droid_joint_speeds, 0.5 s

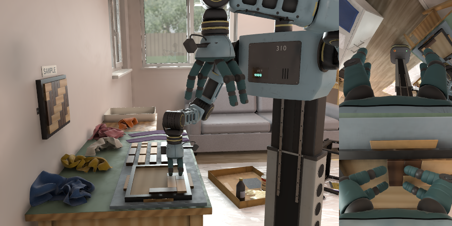R joints -5 30 -17 112 27 -96 -25, 363 -248 32, 0 1 -100, 64 77 1, 29, tips 19 -23 109, 19 23 109, -19 22 109, -19 -22 109. L joints 104 19 -87 64 -82 102 -44, 560 109 396, 0 0 -100, 0 -100 0, 112, tips 19 66 131, 19 -66 131, -19 -66 131, -19 66 131. Torso joints 817. Camera 1074 537 491, -65 -74 -20, -75 66 -2

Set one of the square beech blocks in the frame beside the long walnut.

[-0.23, 0.19, 0.48, 0.07, 0.24, 0.01, -0.05, 0.74, 0.000, 0.000, 0.000, 0.000, 0.000, 0.000, 0.000, 0.000, 0.000, 0.000, 0.000, 0.000, 0.00, 0.00, 0.00, 0.00, 0.00, 0.00, 0.00, 0.00, 0.000, 0.000, 0.000, 0.000, 0.000, 0.000, 0.000, 0.000, 0.000, 0.000, 0.000, 0.000, -0.001]
